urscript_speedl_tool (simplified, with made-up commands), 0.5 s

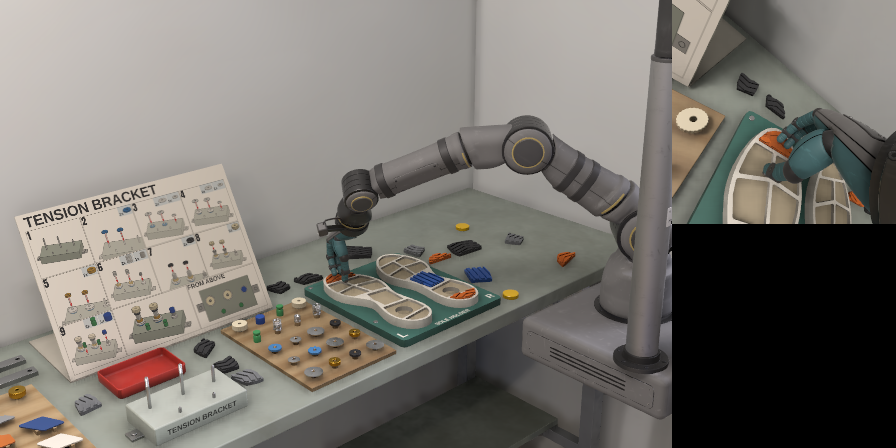R -20 795 1726, 3 99 -12, -35 12 93, 33, tips 13 16 105, 18 61 105, 3 62 104. Base. Camera 844, -1 37 93, 100 4 0

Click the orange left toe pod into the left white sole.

speedl(in_tool([0.001, -0.004, -0.029, 0.00, 0.00, 0.00]), a=5)
rq_move(143)
set_thumb([0.000, 0.000, 0.000])
set_index([0.000, 0.002, 0.000])
set_middle([0.000, 0.002, 0.001])
set_base([0.000, 0.000, 0.000])
